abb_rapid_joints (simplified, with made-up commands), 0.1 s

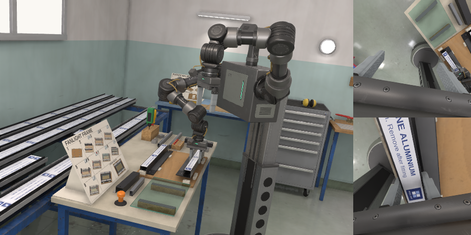R joints 77 -2 -124 121 -66 -29 -23, 283 -62 885, 1 2 -100, 81 -59 0, 40. L joints 145 39 -134 103 -78 38 141, 487 368 1310, 0 0 -100, 0 -100 0, 110. Torso joints 876. Base. Camera 1107 1550 1593, -38 -89 -25, -93 36 11
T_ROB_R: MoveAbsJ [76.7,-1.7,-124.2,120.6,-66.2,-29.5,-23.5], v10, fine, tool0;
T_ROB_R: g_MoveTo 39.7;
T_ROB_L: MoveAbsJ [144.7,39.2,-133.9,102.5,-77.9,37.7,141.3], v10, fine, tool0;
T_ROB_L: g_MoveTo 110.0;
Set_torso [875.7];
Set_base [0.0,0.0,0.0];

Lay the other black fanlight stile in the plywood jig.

T_ROB_R: MoveAbsJ [76.5,-1.8,-124.3,120.5,-66.2,-29.7,-23.5], v10, fine, tool0;
T_ROB_R: g_MoveTo 29.7;
T_ROB_L: MoveAbsJ [144.7,39.2,-133.9,102.6,-77.9,37.6,141.3], v10, fine, tool0;
Set_base [0.3,0.0,0.0];
